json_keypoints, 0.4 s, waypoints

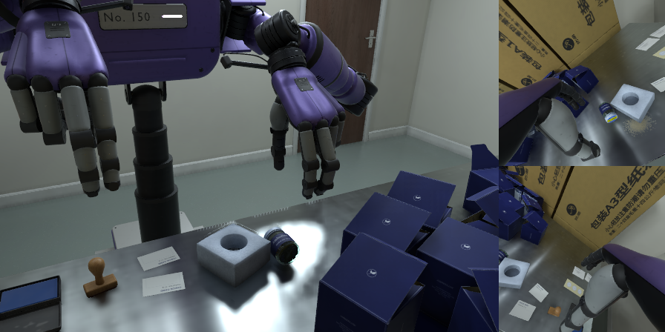R 733 -216 1062, 0 0 -100, 100 0 0, 168, tips 26 -19 216, 41 182 218, 11 183 219, -17 70 116, -38 68 104. L 717 207 937, -1 1 -100, -100 -1 1, 124, tips 26 -3 218, 41 -154 219, 11 -154 219, -17 -70 115, -37 -69 103. Camera 1380 -228 1305, -83 39 -41, 43 91 0
{"right": {"points": [733.4, -215.5, 1182.3, 639.4, -215.7, 1062.3, 827.4, -216.1, 1062.3], "thumb": [26.3, -18.8, 216.1], "index": [41.0, 182.1, 218.4], "middle": [11.0, 183.1, 219.3], "ring": [-17.3, 70.0, 115.9], "little": [-37.6, 68.4, 104.4]}, "left": {"points": [718.0, 204.9, 1057.1, 644.7, 206.0, 937.8, 789.1, 207.1, 936.5], "thumb": [26.3, -3.4, 218.1], "index": [41.0, -153.6, 219.4], "middle": [10.8, -154.5, 219.2], "ring": [-17.4, -70.1, 115.4], "little": [-37.3, -68.7, 103.4]}}

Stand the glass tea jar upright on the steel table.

{"right": {"points": [733.1, -215.8, 1182.0, 639.0, -215.8, 1062.1, 827.0, -216.0, 1062.0], "thumb": [26.1, -18.5, 216.2], "index": [41.1, 182.2, 218.4], "middle": [10.2, 183.1, 219.3], "ring": [-17.4, 69.9, 115.4], "little": [-36.9, 67.7, 104.6]}, "left": {"points": [754.6, 153.5, 991.8, 687.0, 153.5, 871.7, 822.8, 153.3, 872.0], "thumb": [26.5, -11.5, 218.1], "index": [40.8, -151.5, 219.3], "middle": [10.8, -152.2, 219.2], "ring": [-17.3, -70.7, 114.2], "little": [-36.5, -68.6, 103.2]}}
